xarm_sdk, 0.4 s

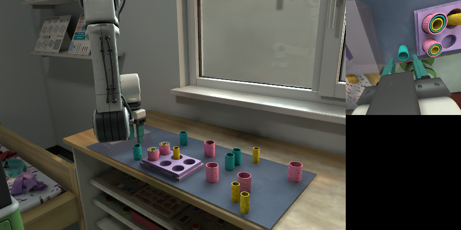R 515 132 102, 0 0 -100, 0 -100 0, 49. Base. Camera -179 -735 549, 69 65 -31, 67 -74 -5
arm.set_servo_cartesian([515.3, 132.2, 102.2, 179.7, 0.0, -0.2])
arm.set_gripper_position(440)
base.move(0.0, 0.0, 0.0)

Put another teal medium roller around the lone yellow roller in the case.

arm.set_servo_cartesian([515.7, 132.1, 93.9, 179.9, 0.1, -0.1])
